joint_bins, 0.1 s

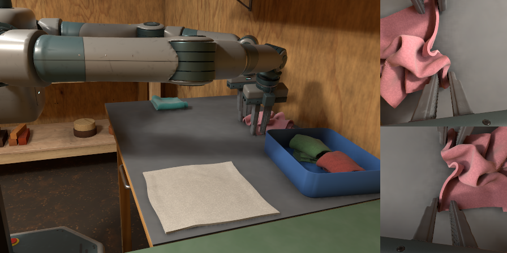R joints 92 23 -98 59 -75 73 -49, 795 -141 816, 8 25 -96, 99 -13 5, 23. L joints 91 -8 -99 25 97 -85 -63, 808 -10 815, 5 0 -100, -99 11 -5, 20. Torso joints 567. Base. Camera 275 -1039 1203, 28 89 -35, 96 -29 3

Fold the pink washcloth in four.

128 127 128 126 128 128 127 37 128 126 128 124 128 128 126 34 128 128 128 128
